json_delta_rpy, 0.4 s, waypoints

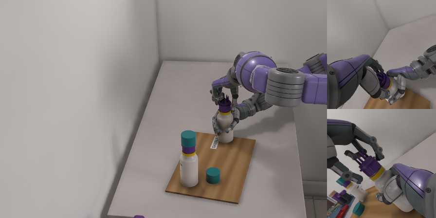R 561 53 80, 8 97 -24, 100 -8 0, 16, tips 15 28 123, 21 67 124, 5 52 124, -12 59 119. L 557 17 161, 0 0 -100, -83 56 0, 54, tips 15 -12 124, 24 -81 125, 7 -81 125, -10 -40 66. Base. Camera 283 1551 1063, 27 -82 -51, -96 -29 -4

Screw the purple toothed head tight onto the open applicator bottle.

{"right": {"position": {"x": 4.0, "y": -0.8, "z": 1.4}, "rotation": {"roll": 0.0, "pitch": -0.2, "yaw": -7.0}, "grip": 0.00, "thumb": {"thumb_x": 1.7, "thumb_y": 15.7, "thumb_z": -4.1}, "index": {"index_x": -0.5, "index_y": -6.7, "index_z": -1.9}, "middle": {"middle_x": -0.1, "middle_y": -3.3, "middle_z": -1.2}, "ring": {"ring_x": -0.2, "ring_y": -1.0, "ring_z": 0.6}}, "left": {"position": {"x": 2.3, "y": -0.3, "z": 1.4}, "rotation": {"roll": 0.0, "pitch": 0.2, "yaw": 48.0}, "grip": 0.57, "thumb": {"thumb_x": -0.2, "thumb_y": 0.6, "thumb_z": -0.6}, "index": {"index_x": 0.0, "index_y": 0.1, "index_z": 0.0}, "middle": {"middle_x": 0.0, "middle_y": 0.7, "middle_z": -0.1}, "ring": {"ring_x": 0.0, "ring_y": -0.4, "ring_z": -0.7}}, "base": {"forward": -0.1, "left": 0.4, "turn_left": 0.0}}
